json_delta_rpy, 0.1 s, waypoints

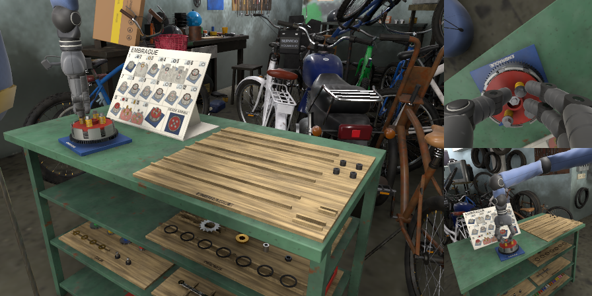R 733 180 114, 1 0 -100, 84 54 1, 18, tips 0 -21 177, 15 20 178, -15 20 178. Base. Camera -170 -511 403, 90 24 -37, 25 -97 0

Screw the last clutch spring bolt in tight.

{"arm": {"position": {"x": 2.3, "y": -0.9, "z": 0.7}, "rotation": {"roll": -0.4, "pitch": 0.2, "yaw": 35.3}, "thumb": {"thumb_x": 0.0, "thumb_y": 0.1, "thumb_z": 0.1}, "index": {"index_x": 0.0, "index_y": -1.0, "index_z": 0.1}, "middle": {"middle_x": 0.0, "middle_y": -0.2, "middle_z": 0.1}}, "base": {"forward": 0.0, "left": 0.2, "turn_left": 0.1}}
